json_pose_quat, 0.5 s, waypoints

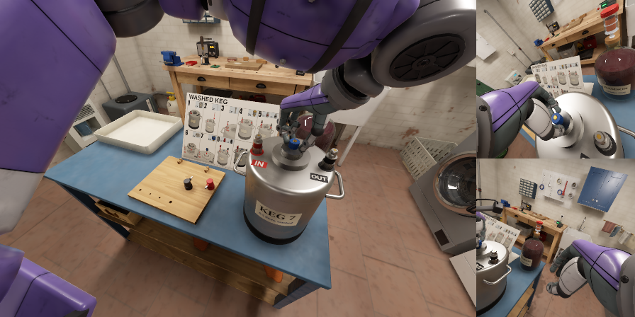R 435 -314 392, 17 32 -93, 97 10 21, 20, tips 15 29 125, 24 64 125, 6 64 125, -10 40 66. L 484 -6 315, 0 0 -100, -68 -74 0, 24, tips 15 -28 125, 24 -67 125, 6 -67 125, -10 -41 65. Base. Head 18 43. Camera 176 26 524, 70 23 -68, 32 -95 0
{"right": {"position": [0.435, -0.314, 0.392], "rotation": [0.041, -0.647, -0.740, -0.180], "gripper": 0.020, "thumb": [0.015, 0.029, 0.125], "index": [0.024, 0.064, 0.125], "middle": [0.006, 0.064, 0.125], "ring": [-0.010, 0.040, 0.066]}, "left": {"position": [0.484, -0.006, 0.315], "rotation": [0.002, 0.932, -0.362, 0.002], "gripper": 0.024, "thumb": [0.015, -0.028, 0.125], "index": [0.024, -0.067, 0.125], "middle": [0.006, -0.067, 0.125], "ring": [-0.010, -0.041, 0.065]}, "base": [0.000, 0.000, 0.000], "head": [0.322, 0.743]}

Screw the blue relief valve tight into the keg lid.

{"right": {"rotation": [0.041, -0.646, -0.740, -0.180], "index": [0.023, 0.065, 0.125]}, "left": {"position": [0.483, -0.006, 0.314], "rotation": [0.001, 0.998, -0.070, -0.002], "gripper": 0.013, "thumb": [0.015, -0.036, 0.125], "index": [0.024, -0.064, 0.126], "middle": [0.006, -0.066, 0.125], "ring": [-0.010, -0.041, 0.066]}}
